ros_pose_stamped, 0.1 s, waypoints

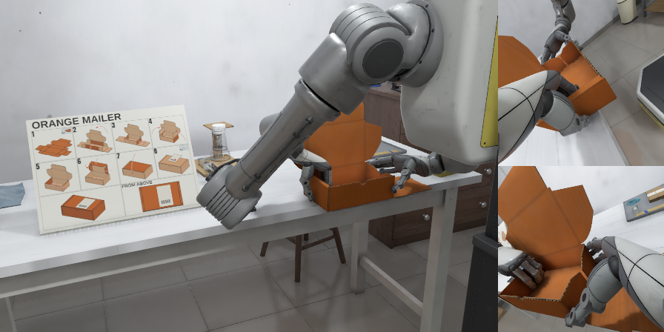R 476 -94 787, -1 90 -44, 100 2 1, 104, tips 9 -12 131, 28 132 123, 9 131 125, -11 122 126. L 484 111 768, 0 0 -100, -1 100 0, 8, tips 17 -38 133, 28 -62 135, 7 -64 133, -12 -64 131. Base. Camera -555 670 1263, 89 -31 -32, -34 -94 -3
right_pose: {position: {x: 0.4757, y: -0.0940, z: 0.7870}, orientation: {x: -0.593, y: -0.607, z: -0.373, w: 0.375}}
right_gripper: {position: 0.1037}
right_thumb: {thumb_x: 0.0085, thumb_y: -0.0125, thumb_z: 0.1310}
right_index: {index_x: 0.0278, index_y: 0.1321, index_z: 0.1225}
right_middle: {middle_x: 0.0087, middle_y: 0.1315, middle_z: 0.1250}
right_ring: {ring_x: -0.0114, ring_y: 0.1222, ring_z: 0.1259}
left_pose: {position: {x: 0.4838, y: 0.1110, z: 0.7684}, orientation: {x: -0.004, y: 1.000, z: 0.001, w: 0.001}}
left_gripper: {position: 0.0085}
left_thumb: {thumb_x: 0.0167, thumb_y: -0.0382, thumb_z: 0.1326}
left_index: {index_x: 0.0277, index_y: -0.0621, index_z: 0.1346}
left_middle: {middle_x: 0.0066, middle_y: -0.0637, middle_z: 0.1331}
left_ring: {ring_x: -0.0115, ring_y: -0.0638, ring_z: 0.1307}
base: {forward: 0.0000, left: 0.0000, turn_left: 0.000}

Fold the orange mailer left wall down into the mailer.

right_pose: {position: {x: 0.4767, y: -0.0928, z: 0.7857}, orientation: {x: -0.590, y: -0.609, z: -0.381, w: 0.369}}
right_thumb: {thumb_x: 0.0055, thumb_y: 0.0328, thumb_z: 0.1307}
right_index: {index_x: 0.0257, index_y: 0.1098, index_z: 0.1310}
right_middle: {middle_x: 0.0074, middle_y: 0.1101, middle_z: 0.1301}
right_ring: {ring_x: -0.0119, ring_y: 0.1221, ring_z: 0.1263}
left_pose: {position: {x: 0.4836, y: 0.1113, z: 0.7668}, orientation: {x: -0.003, y: 1.000, z: -0.005, w: -0.001}}
left_gripper: {position: 0.0257}
left_thumb: {thumb_x: 0.0157, thumb_y: -0.0306, thumb_z: 0.1336}
left_index: {index_x: 0.0267, index_y: -0.0743, index_z: 0.1353}
left_middle: {middle_x: 0.0066, middle_y: -0.0703, middle_z: 0.1347}
left_ring: {ring_x: -0.0115, ring_y: -0.0704, ring_z: 0.1307}
base: {forward: -0.0001, left: 0.0000, turn_left: 0.000}
